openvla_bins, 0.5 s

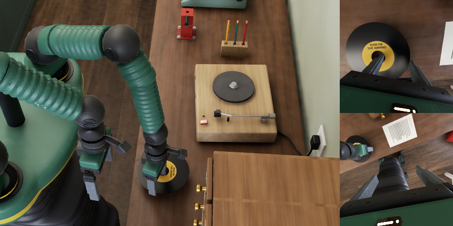R -177 164 1266, 0 64 77, -20 75 -63, 110. L -40 223 1587, 0 64 77, -36 72 -60, 71. Camera 1417, 0 -64 -77

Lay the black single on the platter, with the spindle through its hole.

128 128 128 128 128 128 255 131 118 123 128 128 128 156
